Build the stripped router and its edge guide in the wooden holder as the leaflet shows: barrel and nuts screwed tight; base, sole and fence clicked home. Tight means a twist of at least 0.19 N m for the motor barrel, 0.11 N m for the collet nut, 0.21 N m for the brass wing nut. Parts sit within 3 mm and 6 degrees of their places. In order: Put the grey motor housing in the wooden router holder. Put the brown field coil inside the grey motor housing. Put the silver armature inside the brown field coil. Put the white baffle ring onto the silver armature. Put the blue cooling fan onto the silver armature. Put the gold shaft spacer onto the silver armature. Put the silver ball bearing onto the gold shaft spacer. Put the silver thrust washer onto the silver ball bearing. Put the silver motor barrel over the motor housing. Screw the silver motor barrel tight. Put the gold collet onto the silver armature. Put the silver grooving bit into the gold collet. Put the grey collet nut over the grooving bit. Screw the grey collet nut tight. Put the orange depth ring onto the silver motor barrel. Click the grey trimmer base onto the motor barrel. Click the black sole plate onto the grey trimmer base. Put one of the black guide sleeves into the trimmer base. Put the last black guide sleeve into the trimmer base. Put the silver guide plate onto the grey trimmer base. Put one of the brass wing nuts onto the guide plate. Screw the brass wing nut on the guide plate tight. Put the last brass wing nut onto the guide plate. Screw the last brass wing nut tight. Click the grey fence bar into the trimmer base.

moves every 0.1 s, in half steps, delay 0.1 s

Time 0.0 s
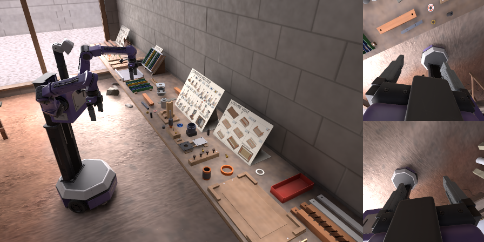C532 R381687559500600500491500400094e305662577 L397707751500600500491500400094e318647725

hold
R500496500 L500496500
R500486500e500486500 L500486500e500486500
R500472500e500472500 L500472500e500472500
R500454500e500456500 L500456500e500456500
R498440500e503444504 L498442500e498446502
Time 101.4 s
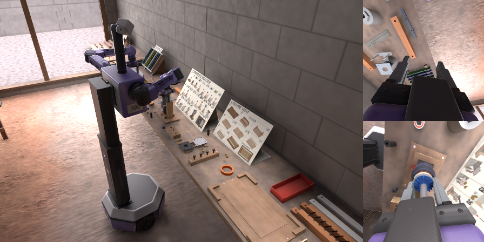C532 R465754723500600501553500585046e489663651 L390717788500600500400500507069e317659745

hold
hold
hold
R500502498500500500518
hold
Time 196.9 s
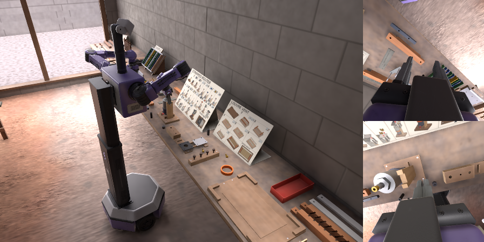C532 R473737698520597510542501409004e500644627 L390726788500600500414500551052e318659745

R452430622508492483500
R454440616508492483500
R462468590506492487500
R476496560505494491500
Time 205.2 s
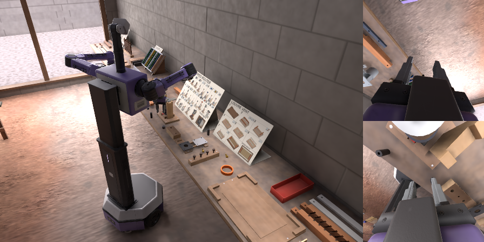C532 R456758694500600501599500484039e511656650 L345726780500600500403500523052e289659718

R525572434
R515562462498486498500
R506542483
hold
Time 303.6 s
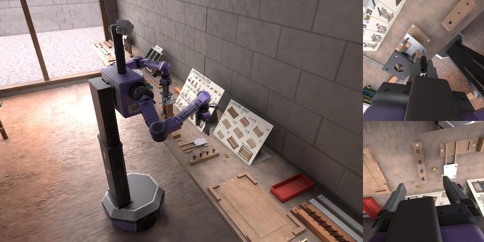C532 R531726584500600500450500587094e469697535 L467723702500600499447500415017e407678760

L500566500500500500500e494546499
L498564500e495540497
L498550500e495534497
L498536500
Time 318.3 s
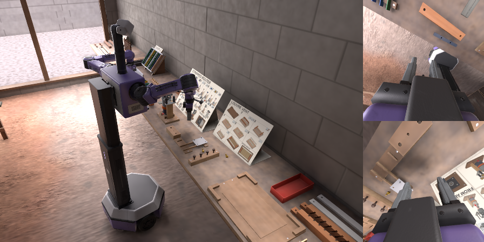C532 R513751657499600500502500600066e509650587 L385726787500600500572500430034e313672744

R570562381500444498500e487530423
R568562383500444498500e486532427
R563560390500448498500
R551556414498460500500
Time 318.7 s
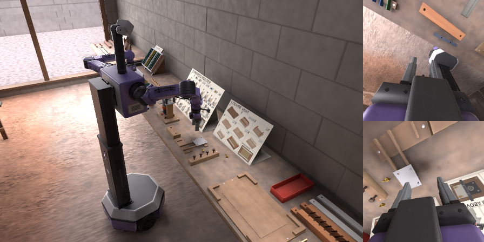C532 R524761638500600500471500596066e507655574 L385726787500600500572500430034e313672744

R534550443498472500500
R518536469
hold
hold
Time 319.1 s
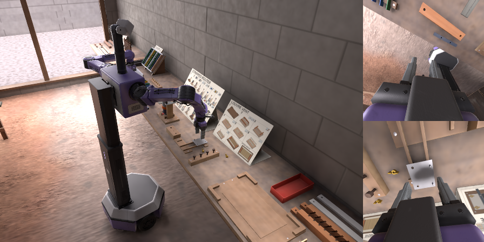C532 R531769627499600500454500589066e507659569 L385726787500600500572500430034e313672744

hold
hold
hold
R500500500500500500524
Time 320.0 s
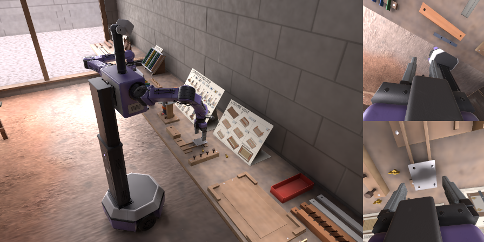C532 R531770626500600499453500588090e507659569 L385726787500600500572500430034e313672744

R500502500
R498512500
R498524500
R498540500
R500550500
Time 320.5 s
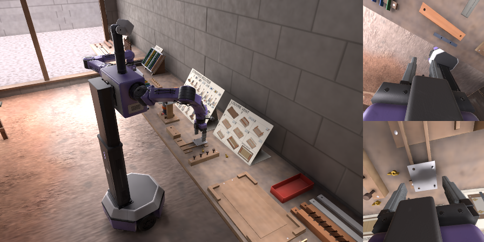C532 R531772626500600499453500588090e507660570 L385726787500600500572500430034e313672744

R500548500
R500540500
R500526500
hold
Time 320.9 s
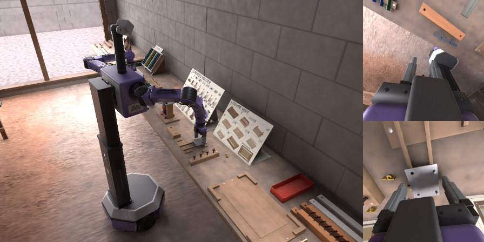C532 R531780626500600499453500588090e509663573 L385726787500600500572500430034e313672744

hold
hold
hold
R500500500502500500460
R500500500502500500460
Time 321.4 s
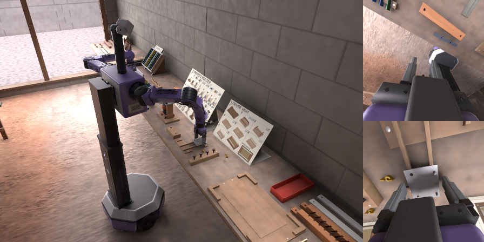C532 R531781626500600500453500588090e510664574 L385726787500600500572500430034e313672744

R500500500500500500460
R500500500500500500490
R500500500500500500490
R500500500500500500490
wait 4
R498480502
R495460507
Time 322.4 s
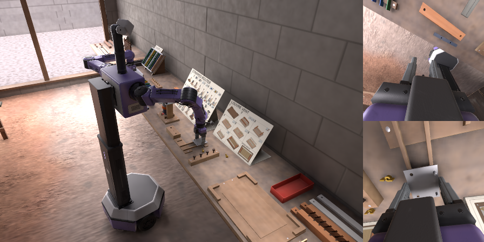C532 R531781626500600500453500588073e510664574 L385726787500600500572500430034e313672744

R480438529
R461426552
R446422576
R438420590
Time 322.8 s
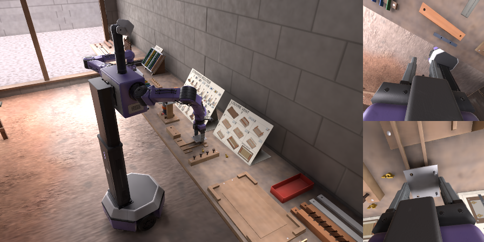C532 R528773630500600500453500588073e508660573 L385726787500600500572500430034e313672744

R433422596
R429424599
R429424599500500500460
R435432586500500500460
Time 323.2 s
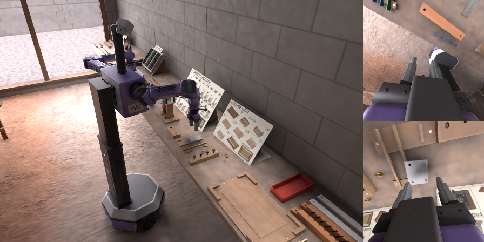C532 R519761645500600500453500588063e509653580 L385726787500600500572500430034e313672744

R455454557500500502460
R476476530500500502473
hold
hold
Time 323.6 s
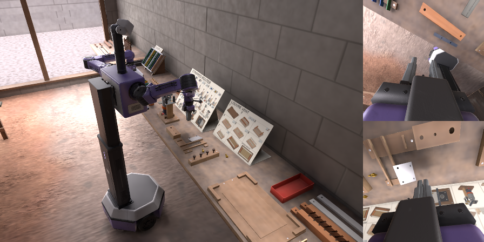C532 R510752655500600499453501588000e509649587 L385726787500600500572500430034e313672744

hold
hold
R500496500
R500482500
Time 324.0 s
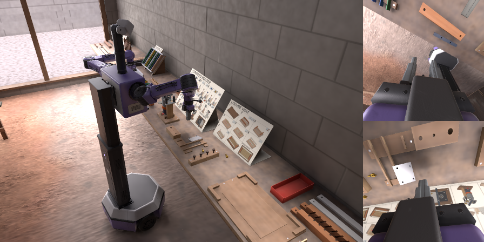C532 R510752656500600500453500588000e509649587 L385726787500600500572500430034e313672744

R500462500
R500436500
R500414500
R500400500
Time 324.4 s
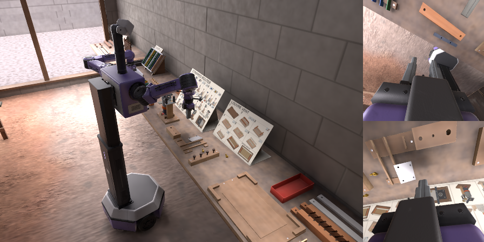C532 R510747656500600500453500588000e508647585 L385726787500600500572500430034e313672744

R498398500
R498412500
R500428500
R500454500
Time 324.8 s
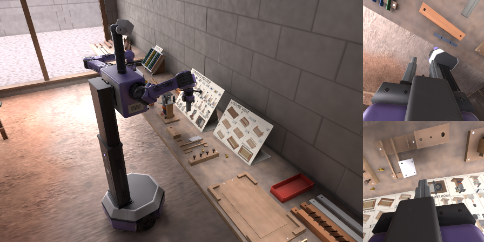C532 R510732656500600500453500588000e504641580 L385726787500600500572500430034e313672744

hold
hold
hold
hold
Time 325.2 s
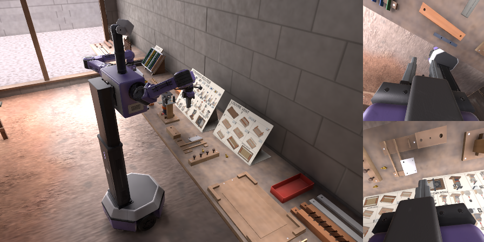C532 R510726656500600500453500588000e502640578 L385726787500600500572500430034e313672744

R505506493498486498540
R510512486494468497540
R515522478490446497540
R520528473488430498540
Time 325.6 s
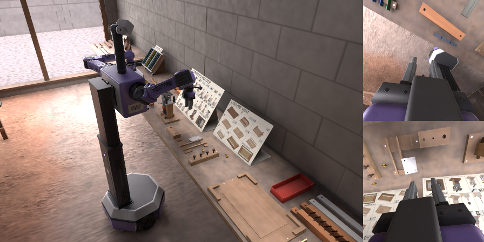C532 R511727655501600498445502583046e502640579 L385726787500600500572500430034e313672744

R524532468484418498540
R524534466484414498518
R525536464482412501500
R523540464480412503500
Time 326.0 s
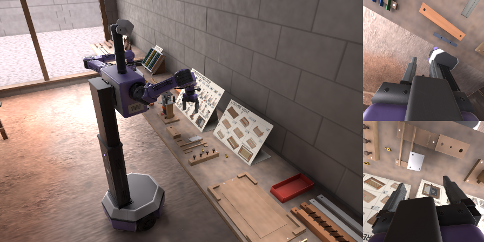C532 R514731651504600492418508557094e503639580 L385726787500600500572500430034e313672744

R525544464478412503500
R526548466478412505500
R526556466477412507500
R526566466477414509500
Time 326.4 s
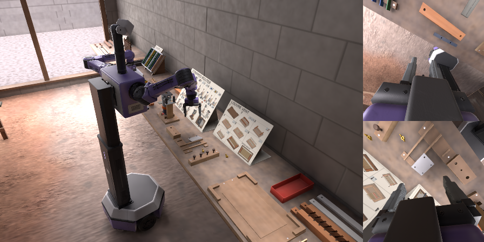C532 R518738645508598483401510511094e504640584 L385726787500600500572500430034e313672744

R524588466477418509500
R522608469479426511500
R515626476483446508500
R508630487491468505500
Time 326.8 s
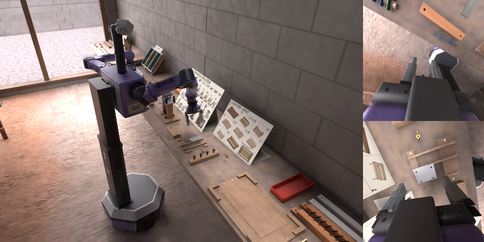C532 R522753639513596475408502462094e507643590 L385726787500600500572500430034e313672744

R503616494
R500592498
R500558498
hold
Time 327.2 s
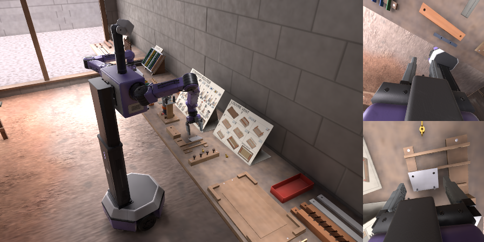C532 R523771638513595473412499453094e511653599 L386726787500600500572500430034e313672744

hold
R498504500
hold
hold
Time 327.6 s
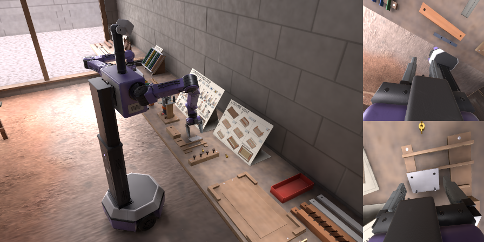C532 R523773638514595474412500453094e512656600 L385726787500600500572500430034e313672744

R500516500
R500534500500502498500
R502546500
R502550500
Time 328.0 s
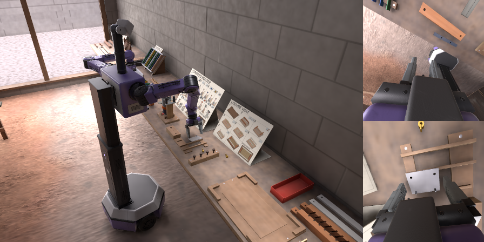C532 R523776638514595473412500453094e512657601 L385726787500600500572500430034e313672744

R500544500502502500500
R500534500
R498522498
R500510498
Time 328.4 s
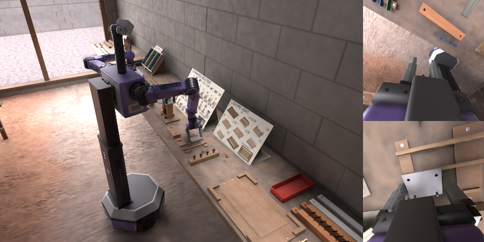C532 R523783638514596474411500454094e513662603 L385726787500600500572500430034e313672744

hold
hold
R500500500500500500460
R500500500500500500460
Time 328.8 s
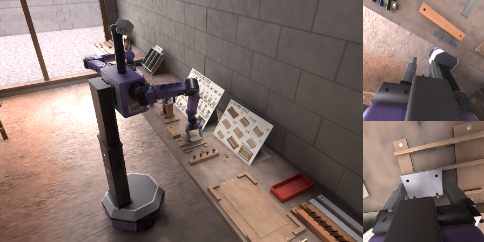C532 R523784638514596474411500454093e514663603 L385726787500600500572500430034e313672744

R500500500500500500490
R500500500500500500490
R500500500500500500490
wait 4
R500480500
R499456504
R495426519502500502500
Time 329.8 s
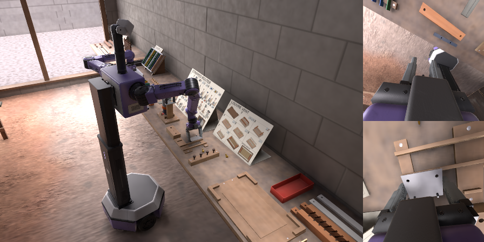C532 R523784638514596474411500454089e513663603 L385726787500600500572500430034e313672744

R487408538
R477402568505500503500
R470404589507500505500
R464406604509500507500
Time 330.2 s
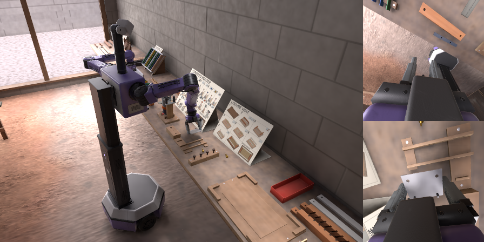C532 R521769644513596476411501454089e512655601 L385726787500600500572500430034e313672744

R459408609509498507500
R454404605511500507500
R452400602511500505500
R449398596511500505500
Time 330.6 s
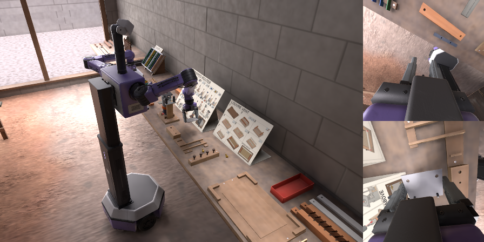C532 R516756659510597480411500454089e509649606 L385726787500600500572500430034e313672744

R445398595509500505500e474458534
R438402593509498507500e473460538
R430406595509498507500
R422414594511500507500
